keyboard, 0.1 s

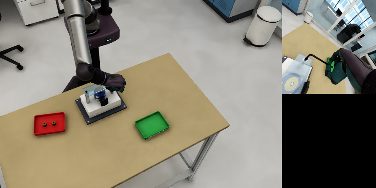R -52 1073 816, 16 99 -1, 93 -15 35, 0, tips 18 38 105, 19 52 107, 7 45 63, -10 43 56, -22 42 51. Base. Camera 1255, 4 80 60, 100 -5 0

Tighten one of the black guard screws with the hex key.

> a1 s2 e2
